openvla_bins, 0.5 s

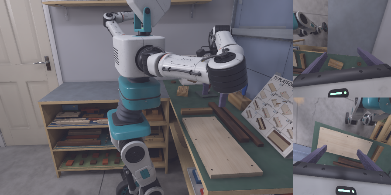R 284 1 781, 2 93 37, -18 -36 91, 128. L -4 -403 1491, 2 93 36, -28 -34 90, 128. Base. Camera 542, -2 -93 -36

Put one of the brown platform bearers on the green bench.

151 200 74 128 137 132 255 128 128 128 128 128 128 255 128 128 128
